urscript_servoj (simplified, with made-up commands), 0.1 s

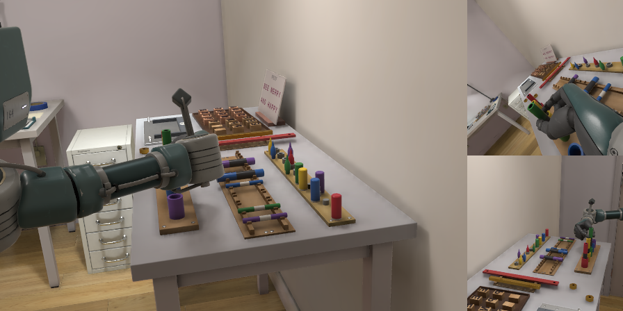R joints 49 55 -60 98 144 -61 -3, 425 -48 911, -70 66 -26, 69 73 -2, 6, tips 16 31 124, 16 59 126, 7 45 62, -10 43 56, -22 42 51. Torso joints 597. Base. Camera 526 -985 1177, 3 95 -30, 100 -5 -7
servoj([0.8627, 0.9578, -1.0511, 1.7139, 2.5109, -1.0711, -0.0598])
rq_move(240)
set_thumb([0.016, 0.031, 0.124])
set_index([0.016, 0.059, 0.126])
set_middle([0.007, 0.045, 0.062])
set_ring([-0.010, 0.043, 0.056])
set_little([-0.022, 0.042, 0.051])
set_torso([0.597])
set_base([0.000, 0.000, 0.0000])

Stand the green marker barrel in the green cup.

servoj([0.8538, 0.9516, -1.0524, 1.7042, 2.5071, -1.0717, -0.0715])
rq_move(255)
set_thumb([0.017, 0.042, 0.121])
set_index([0.017, 0.050, 0.123])
set_ring([-0.010, 0.042, 0.056])
set_little([-0.021, 0.042, 0.051])
set_base([0.000, 0.000, -0.0001])
